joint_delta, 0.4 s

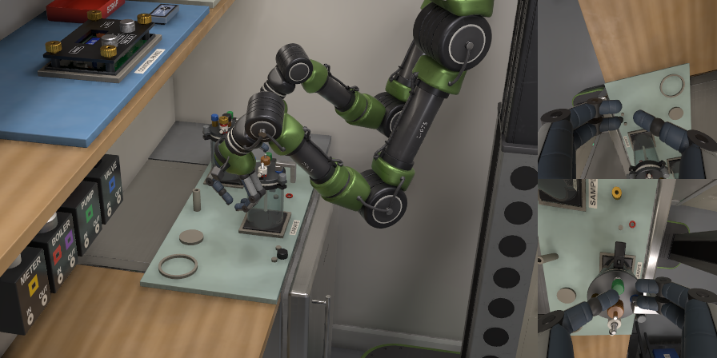R joints -38 18 112 -15 -99 -160, 475 62 208, -10 -2 -99, -97 -21 10, 20, tips 0 -19 129, 12 18 130, -12 18 130. L joints 31 15 123 31 -107 148, 487 399 246, 1 0 -100, 95 -33 1, 13, tips 0 16 129, 12 -15 131, -12 -15 130. Torso joints 699. Base. Camera 124 1795 1117, 18 -85 -49, -98 -21 0

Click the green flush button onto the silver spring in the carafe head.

R495489514494504502501t500501500i500499500m500500500 L500500499500500500501t500500500i500500500m500500500 B500500500
